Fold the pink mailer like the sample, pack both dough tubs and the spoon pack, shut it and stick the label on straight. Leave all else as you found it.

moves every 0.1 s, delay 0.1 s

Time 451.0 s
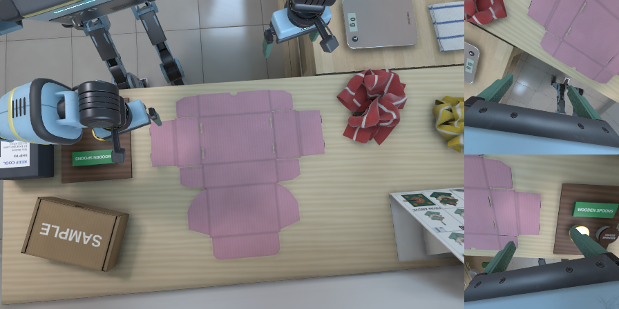C583 R442685289500600501406500465110e367647288 L537666338500600499406500465110e536623414

hold
B500501500
B500504499
B501508498
B501513496
B501517495
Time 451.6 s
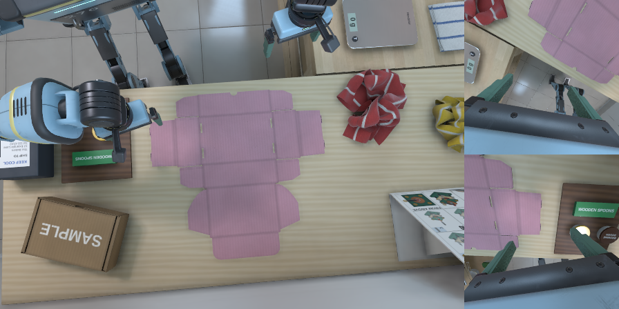C583 R444685289500600501406500465110e369647289 L539666338500600499406500466110e539623414

B501521494
B502524493
B502527492
B502530492
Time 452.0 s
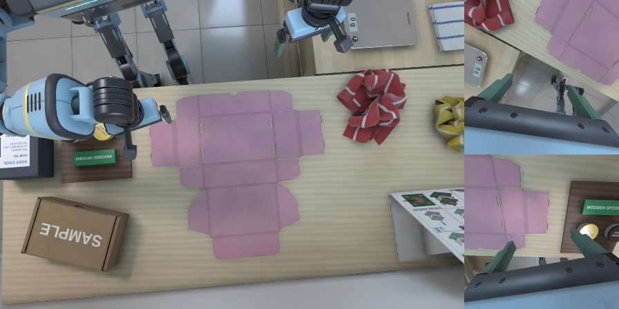C583 R450685291500600501406500467110e374647291 L545666338500600499406500467110e546623414

B502533492
B503535491
B503536490
B503537489
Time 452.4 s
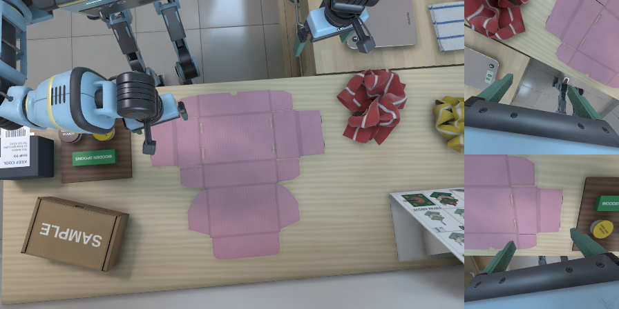C583 R460685294500600501405500469110e385647296 L557666338500600499405500469110e559623414

B503538489
B503538489
B502538489
B502538489
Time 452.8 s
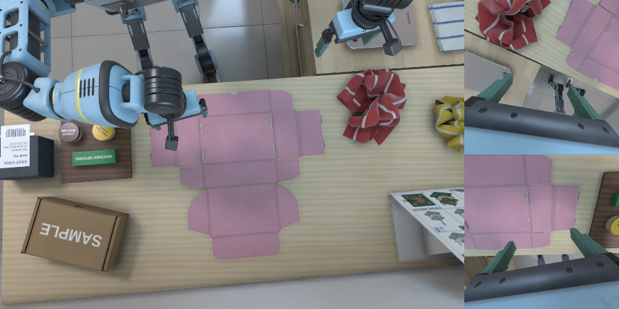C583 R472685296500600501404500473110e397647301 L571666337500600499404500473110e575623413

B503537490
B503535491
B502532491
B502530491
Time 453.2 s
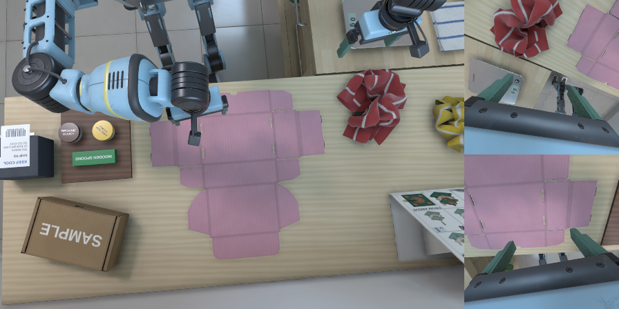C583 R484685298500600501403500476110e409647305 L584666336500600499403500476110e591623412

B502528492
B502524494
B502521495
B501517495
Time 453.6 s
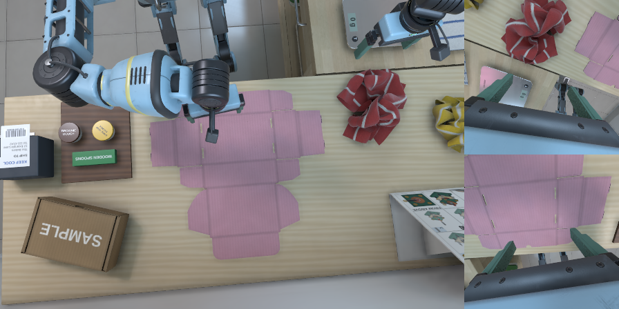C583 R494685300500600501402500478110e418647308 L594666335500600499402500478110e603623411

B501513496
B500509497
hold
hold
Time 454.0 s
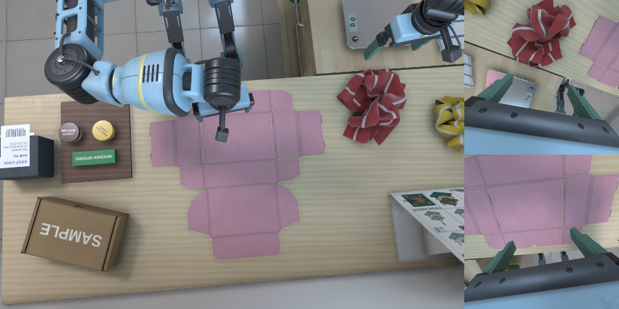C583 R498685300500600501402500479110e423647310 L599666335500600499402500479110e608623410

hold
hold
hold
hold
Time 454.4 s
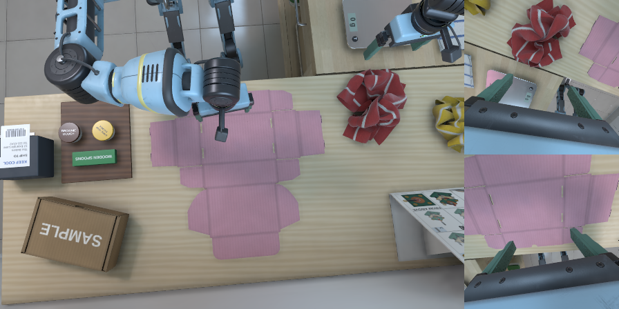C583 R498685300500600501402500479110e423647310 L599666335500600499402500479110e608623410

hold
hold
hold
L500500499499501500500
L500501498498502500500
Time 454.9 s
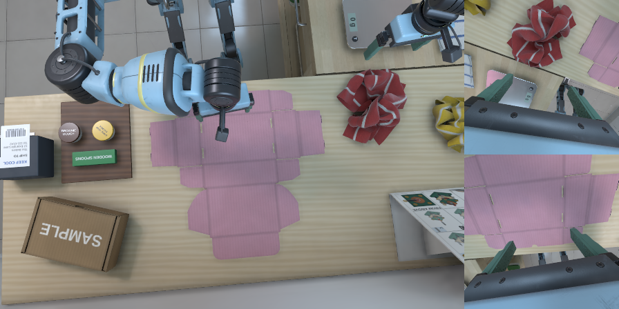C583 R498685300500600501402500479110e423647310 L599666334500600499402500480110e609623410

L500501497497504500500
L500501495496506500500
L500501493495507499500
L500502492494509499500
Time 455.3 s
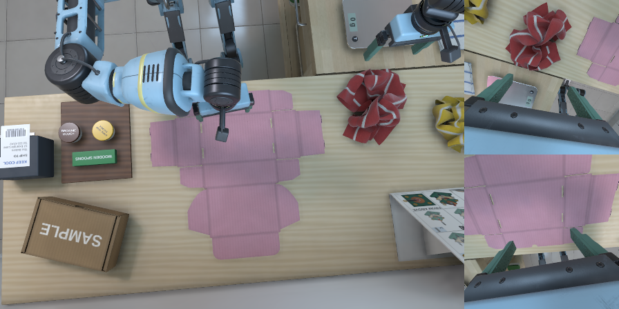C583 R498685300500600501402500479110e423647310 L599667332501600493401500487110e609624411

L499502490493511499500
L499501488491512498500
L499500487490513498500e503504505
L499499486489515497500e503505506
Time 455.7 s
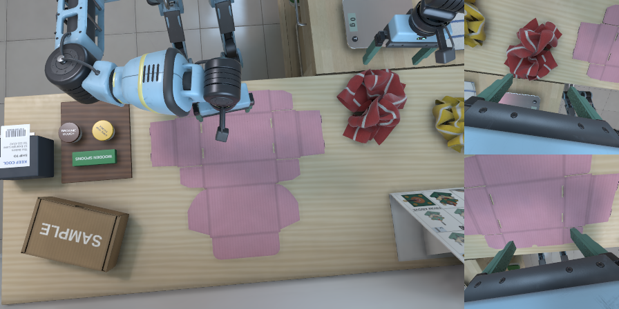C583 R498685300500600501402500479110e423647310 L599667327501598481400502505110e611627413

L498498485488517496500e504508506
L497497484486518495500e505510507
L497494483485519494500
L497492482484521493500
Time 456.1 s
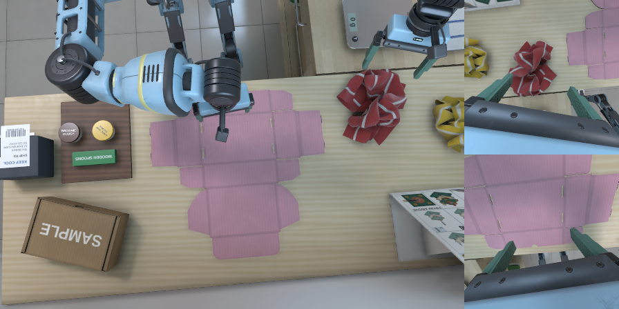C583 R498685300500600501402500479110e423647310 L598666321501593464404512527110e612629415

L496490481483522492500
L495488481481522490500
L495484481479522487500e505512510
L495481482478522485500
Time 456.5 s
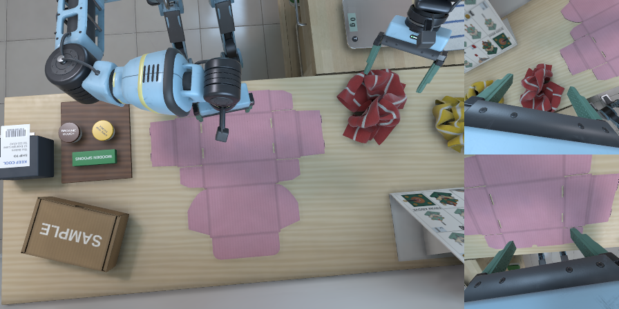C583 R498685300500600501402500479110e423647310 L596662313499581441421535550110e615635418

L494477484477521484500
L494474485476521482500
L495471487474520479500
L496467490472519476500e505520512
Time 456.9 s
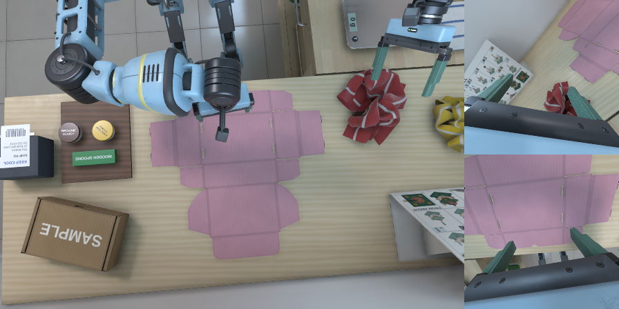C583 R498685300500600501402500479110e423647310 L594651306495557418453571552110e617641422

L496463493471517474500e504519511
L497460497469515472500e504522511
L498458501467513470500e504526509
L499456505465510468500e504530506
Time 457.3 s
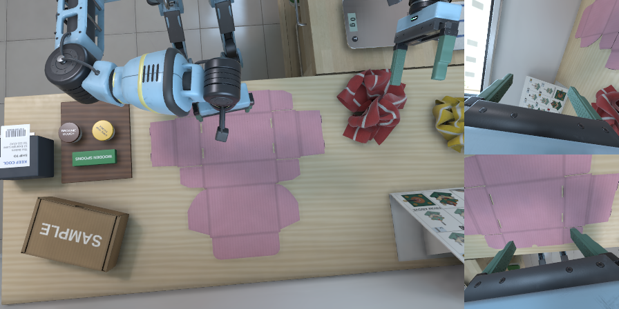C583 R498685300500600501402500479110e423647310 L592632304488515402505599514110e619653427

L500456510463506467500e503532505
Re500500499 L501459514461503467500e502533503
Re500500499 L501464516462500469500e501533498
L501472515466498473500e500533492
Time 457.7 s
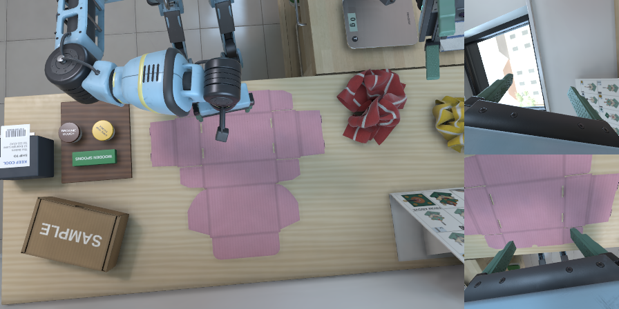C583 R498685300500600501402500479110e423647310 L592617309480475405547582468110e620663428

L498480511470498477500e498530488
L498493505475498482500e499528486
L494497501479499484500e498524482
L490503497483500486500e497522478
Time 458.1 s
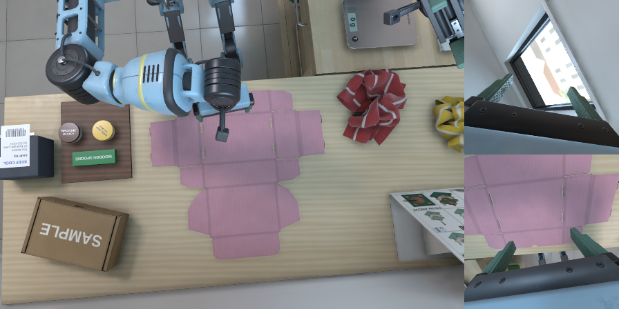C583 R498685300500600501402500479110e423648310 L591610313470447421570544444110e620675424

L484506493485502486500e497517476
L478509490487503485500e497512475
L471512489488504484500e496509473
L465515488489505483500e495507471
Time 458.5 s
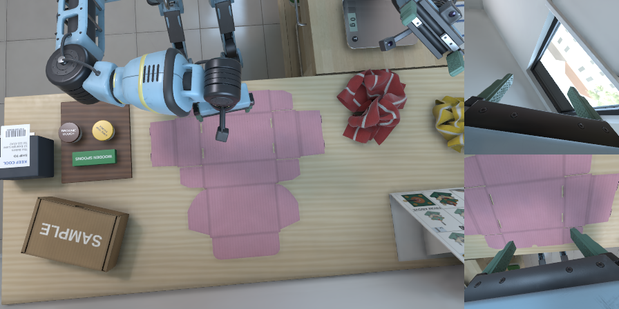C583 R498685300500600501402500479110e423648310 L583613309454440434575514435110e619682414

L460516488490506481500e495502471
L456519488490507480500
L453522488491508478500
L451525489492508477500
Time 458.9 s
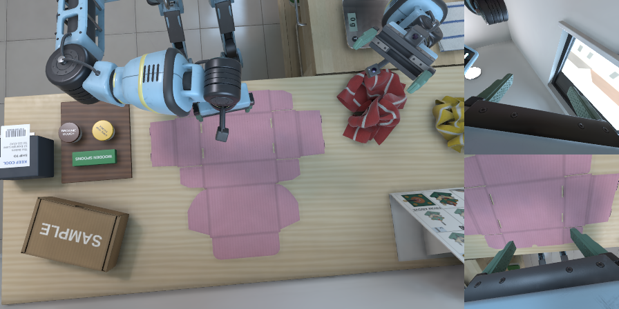C583 R498685300500600501402500479110e423648310 L566620303432448448568483428110e617685401

L451527490493509476500
L452530491493509475500e493486473
L455532492494509474500e492483473
L458534493494508474500e491483474
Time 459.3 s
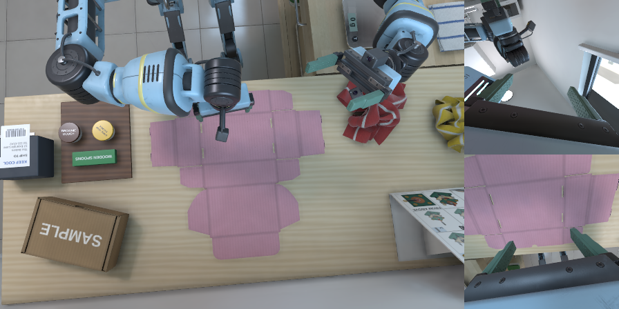C583 R498685300500600501402500479110e423648310 L545632299411472463546454424110e613681388

L462537494494508473500e491481476
L466538496494508472500e490479477
L471539498493509471500e489476477
L476541500492510470500e489477480
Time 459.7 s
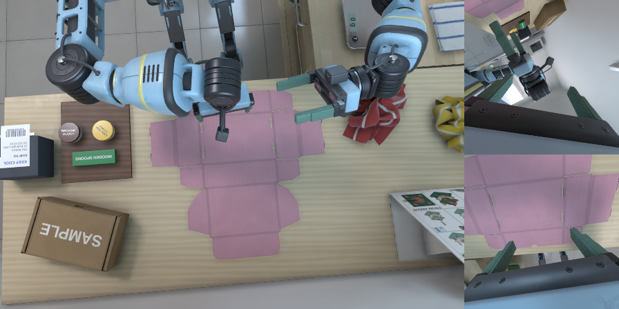C583 R498685300500600501402500479110e423648310 L529648296403509476513435425110e610673377

L481542501490512468500e487478480
L486541503489514467500e486476481
L492540503489515467500e485476482
L498537504489516468500e484475483
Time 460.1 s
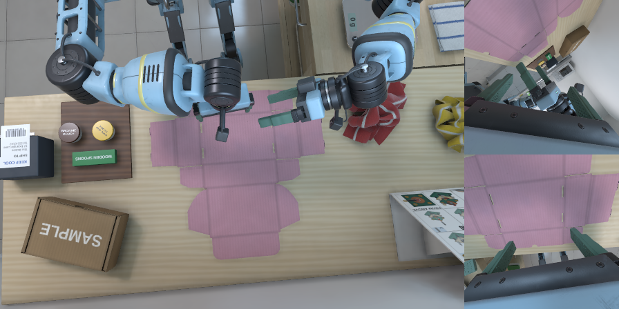C583 R498685300500600501402500479110e423648310 L522666296415551489467430437110e604663368

L504533505490517469500e485477486
L509527504491517470500e484478487
L512522503493516472500e485481489
L514517502493515474500e485480490
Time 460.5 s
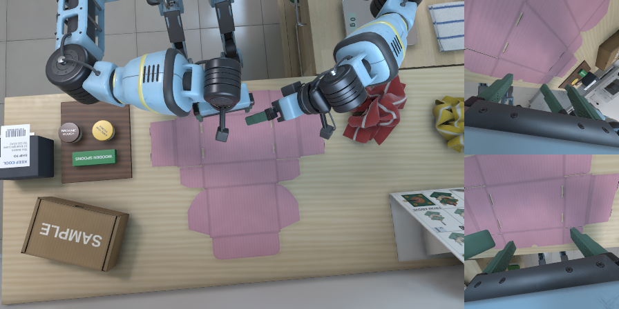C583 R498685300500600501402500479110e423648310 L525681298449586499421452462110e596652360

L515513501495514476500
L515508500496513479500
L514505500497511481500
L513503500498509484500
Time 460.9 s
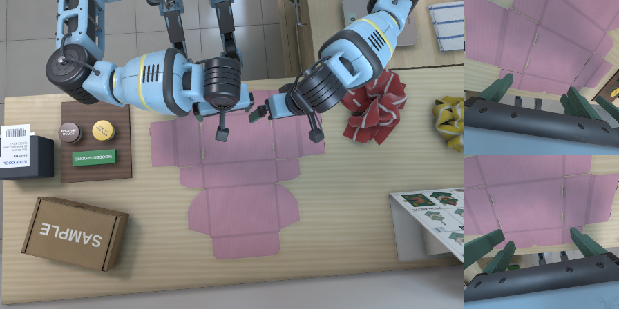C583 R498685300500600501402500479110e423648310 L531685298476597500405476479110e592646357

L512501500498508486500
L510500499499506488500
L508499499499505491500
L506500499499503494500
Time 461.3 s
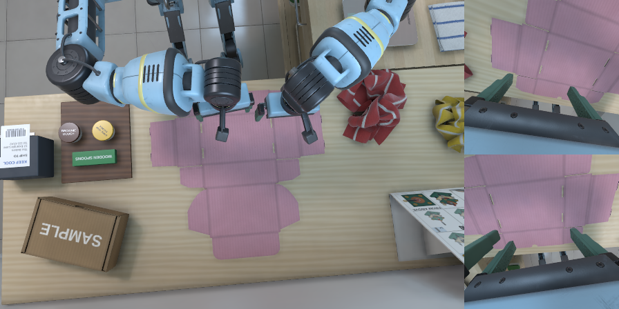C583 R498685300500600501402500479110e423648310 L535685298496600500401496490110e588643355

L503500500500502497500
L501500500
L500500500500500499500
hold
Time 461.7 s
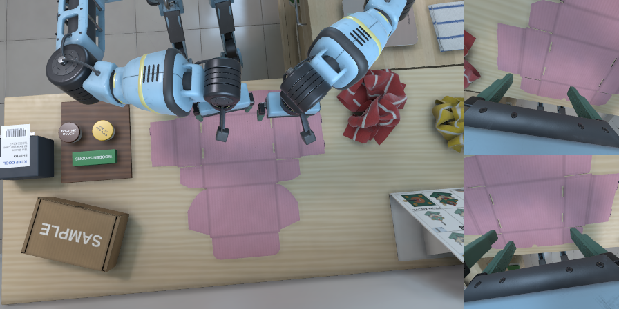C583 R498685300500600501402500479110e423648310 L537685298500600500400500492110e587642355

hold
R484501489500502500500e484490501 L486500500500500501500
R467501478500503500500e470488501 L471500499
R458500473500504500500 L463500498
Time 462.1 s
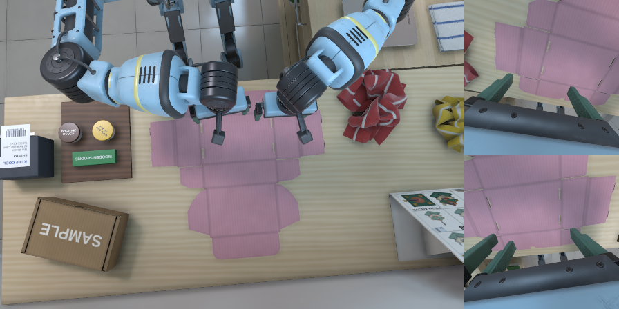C583 R494685297500600501402500481110e421646310 L533685298500600500400500492110e586641354

R459502474500504500500 L466500498
R461502474500504500500 L480499499
R461502474500505500500 L494500500
R460501474499505501500
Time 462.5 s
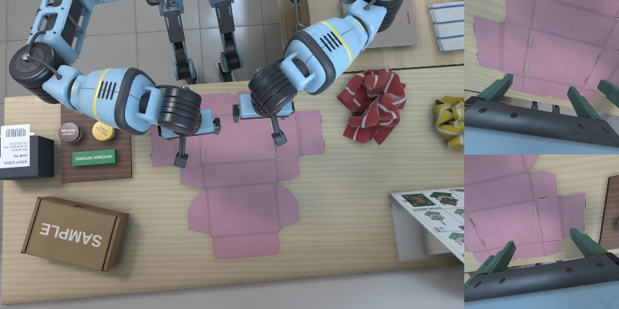C583 R474686284501600501401501488110e403647310 L521685297500600500400500492110e577640349

R463501476499504501500
R477501485
R492500494
R501499499500500500500
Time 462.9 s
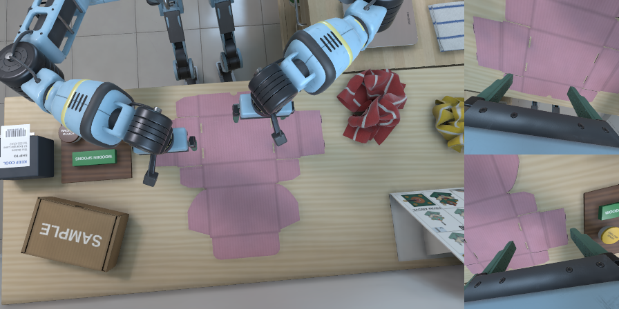C583 R464686277500600500400500491110e397648311 L521685297500600500400500492110e578640349

hold
R500500501
hold
R500500500
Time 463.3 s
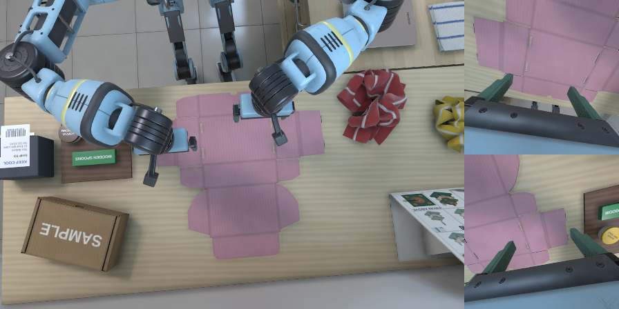C583 R464686277500600500400500491110e397648311 L522685297500600500400500492110e578640349

hold
R500502497500500500460 L499503499
R496514484500500500460 L495518490e494506495
R492527469500500500460 L491535482e488515489
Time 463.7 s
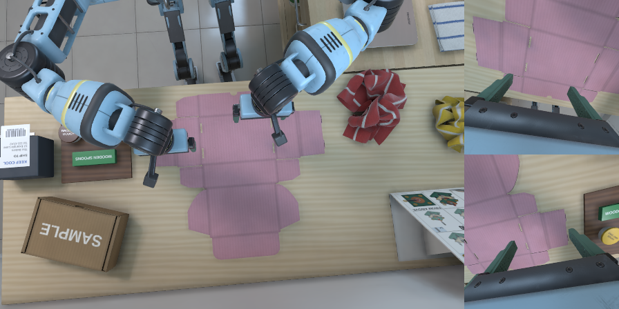C583 R464688274500600500400500491090e397649311 L521688296500600500400500492110e577641348

R491536463500501500460 L491544482e489519489
R492539468500500500460 L494543487e493521491
R496542481500500500460 L497539494e499521495
R499542492499500500460 L499535499e502517497
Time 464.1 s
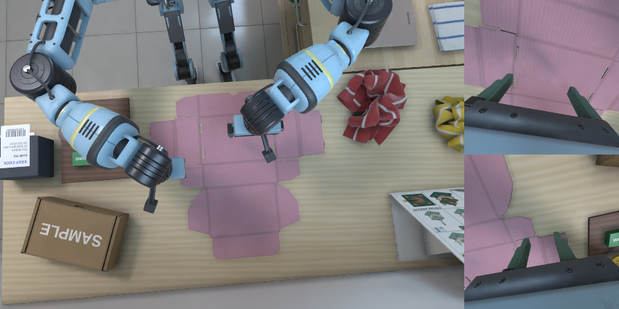C583 R461702262500600501400500492040e400655309 L519704290500600500400500492110e573648344

R501536498499500500467 L500531501
R501524500 L500524500
R501512500500500500500 L500517500500500501500
R501508500
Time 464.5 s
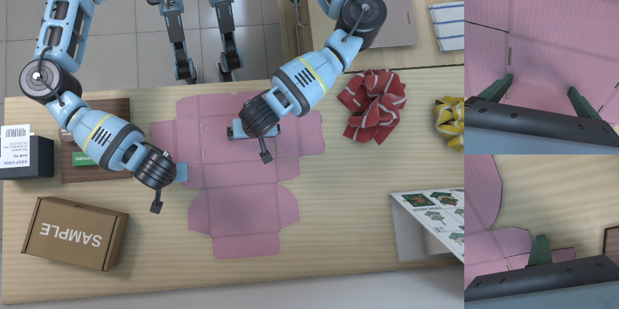C583 R461714261500600499400500492000e400662309 L519712290501600499400501492110e573653343

hold
hold
hold
R505507499
R508505499
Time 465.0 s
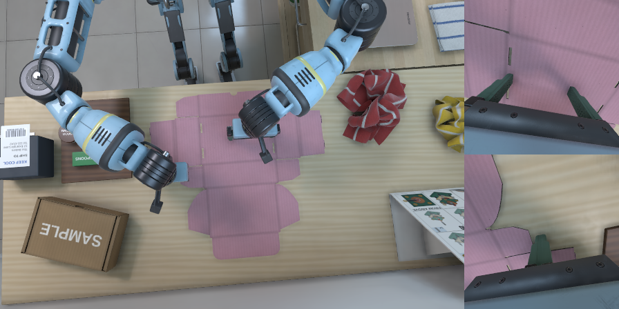C583 R461714261500600500400500492000e401662309 L519712290501600499400501492110e573653343

R512504499
R514501498
R511495498
R507488498
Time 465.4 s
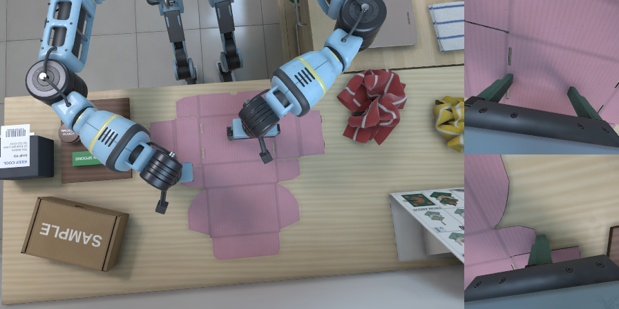C583 R464714261499600500400499492000e404662308 L519712290501600499400501492110e573653343

R508482499500500496500
R510481499500499493500
R512483499500499490500e494493501
R515485499501500490500
